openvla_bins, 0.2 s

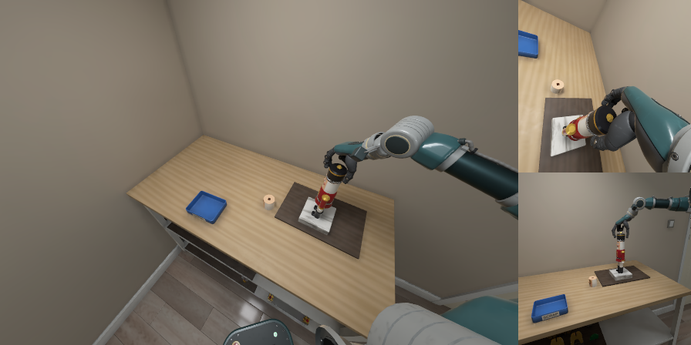R 256 -3 569, 0 70 72, -42 -65 63, 65, tips 15 7 125, 24 86 125, 7 86 125, -10 40 66, -22 40 59. Base. Camera 713, 0 -69 -72

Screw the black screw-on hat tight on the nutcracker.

128 128 128 127 82 80 172 128 128 128 128 128 128 128 128 128 128 128 128 129 127 129 128 128 128
